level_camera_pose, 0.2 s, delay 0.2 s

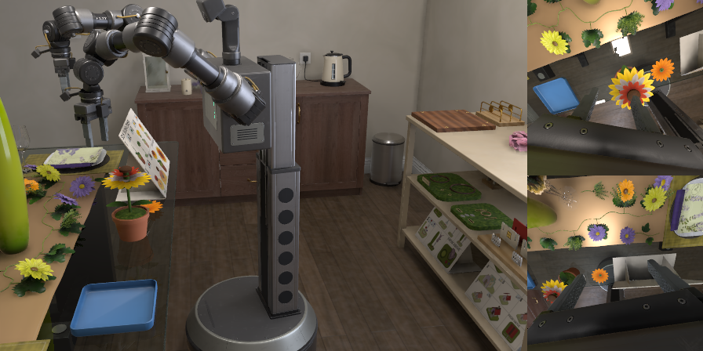R -709 399 1852, 0 100 0, -28 0 96, 110. L -512 480 1523, 0 100 0, 40 1 92, 58. Base. Camera 833, 0 37 93, 100 1 0
R323600713500600500472500596110 L372620631500600500540501592058 B500500500

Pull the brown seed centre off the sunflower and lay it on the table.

L377624635499600500566501575058
